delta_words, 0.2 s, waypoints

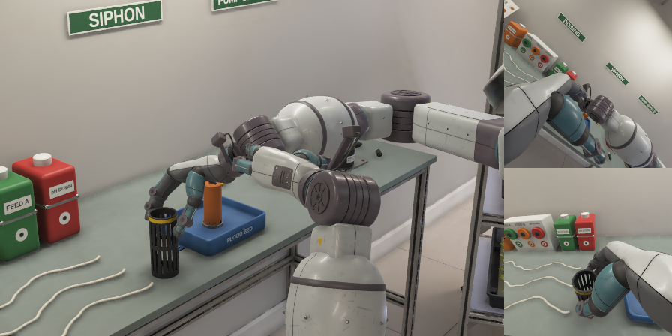R -172 630 1328, -45 80 -40, -66 0 75, 69, tips 22 12 153, 30 100 154, 6 104 154. L 66 448 1201, 19 23 95, 98 5 -21, 119, tips 21 14 152, 30 -130 154, 6 -130 154. Base. Camera 747, 0 36 93, 100 0 0

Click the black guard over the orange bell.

R left 4 down 7 near 3 tipaway 0 close 9t500505500i500495500m500495500 L right 0 B500500500
